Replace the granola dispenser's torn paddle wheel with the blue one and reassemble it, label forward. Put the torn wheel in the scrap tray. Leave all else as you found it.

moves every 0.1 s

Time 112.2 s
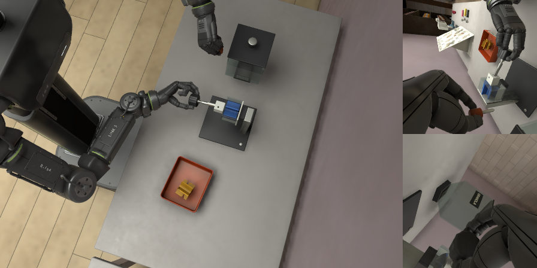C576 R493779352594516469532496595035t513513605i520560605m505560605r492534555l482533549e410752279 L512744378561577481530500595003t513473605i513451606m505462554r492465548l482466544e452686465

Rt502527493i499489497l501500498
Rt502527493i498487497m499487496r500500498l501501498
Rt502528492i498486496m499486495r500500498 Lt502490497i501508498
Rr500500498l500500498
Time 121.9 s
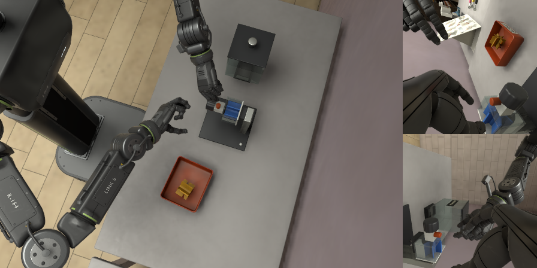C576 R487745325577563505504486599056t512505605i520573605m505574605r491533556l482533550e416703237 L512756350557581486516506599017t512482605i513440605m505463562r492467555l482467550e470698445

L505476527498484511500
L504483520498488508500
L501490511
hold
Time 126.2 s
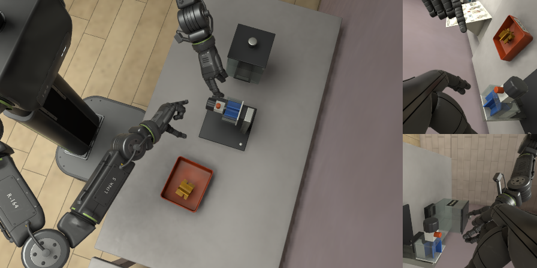C576 R487745325577563505504486599060t512490603i513589604m505537562r491533556l482533550e416703237 L513750357551586491502509600080t512511603i520411604m505410606r492467555l482467550e466694451

L508498510499493505500t500485501i500513501m500511499
L514496518498488508500t500485501i500514501m500512500
L518495523497484511500t500489500i500511500m500513500
L521495527497481512500i500504500m500506500e496491506
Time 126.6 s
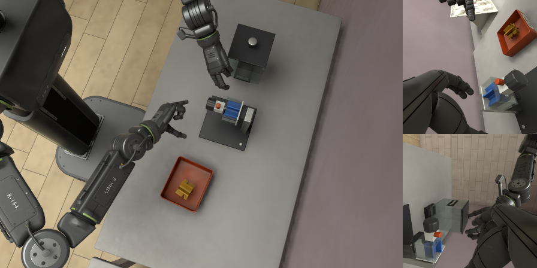C576 R487745325577563505504486599060t512490603i513589604m505537562r491533556l482533550e416703237 L517750362545589495490511599057t512495604i520426606m505423605r492467555l482467550e465693452

L523494529497480513500i500503500m500505500e497492504
L524494530497480513500t500496500m500501500e497493504
L524495530497480514500t501492500i500503500m500503500r500499498l500500498
L523495530497479514500t500499500i500499500m500501500r499500500l500500499
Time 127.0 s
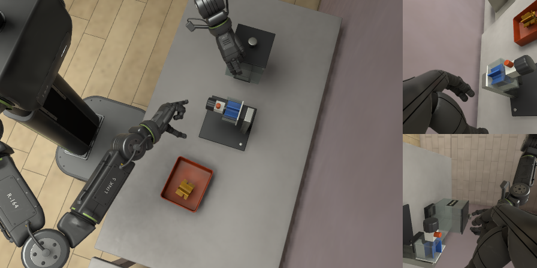C576 R487745325577563505504486599060t512490603i513589604m505537562r491533556l482533550e416703237 L524749372532595500467511594048t513489604i520429606m505428605r492466555l482467550e464691454

L523495530497479514500t500502500i500501500m500502500l500499500
L524494530498479513500l500500501
L524495530498480513500t500503500i500501500r500500501
L524495530497480513500
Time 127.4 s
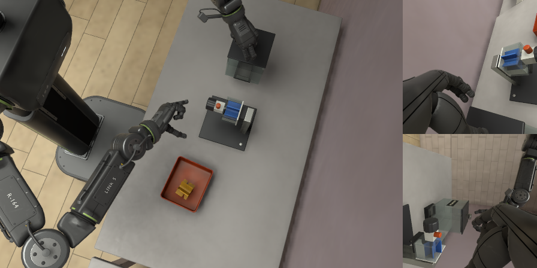C576 R487745325577563505504487599060t512490603i513589604m505537562r491533556l482533550e416703237 L532747382516599502444507583048t513491604i520430606m505429605r491467555l482467550e463690455

L523495529497480513500
L519495525498482511500
L515496520498486509500
L508498512
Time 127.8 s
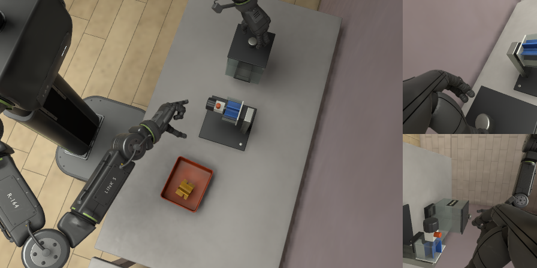C576 R487745325577563505504487599060t512490603i513589604m505537562r491533556l482533550e416703237 L538746390502600500428501570049t513492604i520430606m505429605r491467555l482467550e464690454

hold
L500499501
hold
hold
L499499500
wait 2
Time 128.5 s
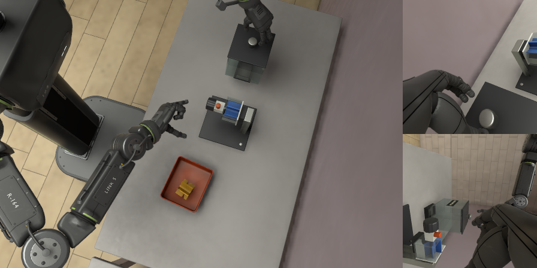C576 R487745325577563505504487599060t512490603i513589604m505537562r491533556l482533550e416703237 L539746392500600500426500567049t513492604i520430606m505429605r491467555l482467550e464690453

hold
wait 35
L498512499501499500500t500499500i500501500m500501500
L498524499e504505495
L498531499e506506493
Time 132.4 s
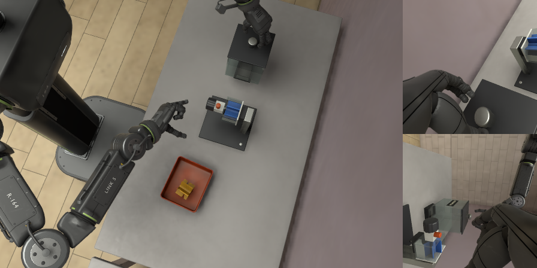C576 R487745325577563505504487599060t512490603i513589604m505537562r491533556l482533550e416703237 L539751392500600500426499567048t513491604i520431606m505430605r491467555l482467550e465691453

L499528499e504508494
L499519500e504505495
Le502504497
hold
